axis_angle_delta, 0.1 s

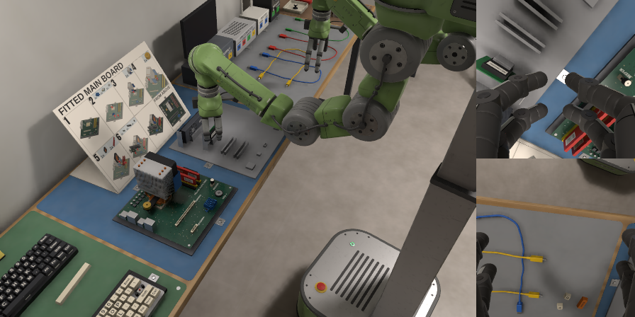R 479 -237 159, 0 0 -100, -34 94 0, 126, tips 18 -74 147, 18 74 147, -18 74 147, -18 -74 147. L 533 261 110, -1 0 -100, -73 68 1, 16, tips 18 16 147, 18 -16 147, -18 -16 146, -18 16 146. Base. Camera -148 957 930, 46 -56 -69, -78 -63 -2

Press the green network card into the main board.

right position: 0.0 0.0 0.0; rotation: 0.29 0.96 0.00 0.1
left position: 1.9 -2.0 0.1; rotation: -0.02 -0.03 1.00 13.9; gripper: 1.9; thumb: 0.0 0.1 0.0; index: 0.0 -0.1 0.0; middle: 0.0 -0.2 0.0; ring: 0.0 0.2 0.0
